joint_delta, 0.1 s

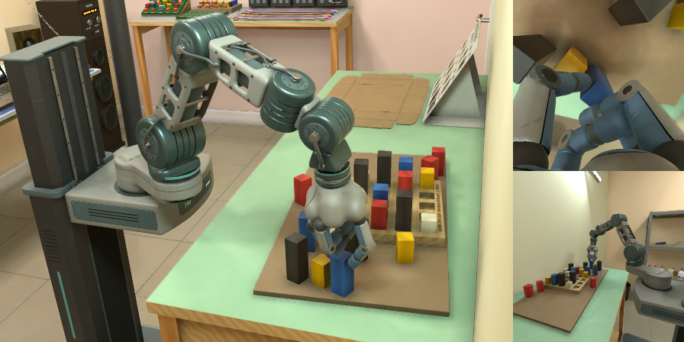R joints 33 -6 27 91 -17 61 12, 597 -230 943, 6 13 -99, 91 -41 0, 30, tips 0 -25 158, -16 0 128, 0 24 158, 22 0 96. Torso joints 573. Base. Camera 803 -1115 1536, -34 84 -42, 94 35 -7

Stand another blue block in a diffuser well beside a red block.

R500500500500500500500485t500503500i497500497m500497500r501500502 B500500500
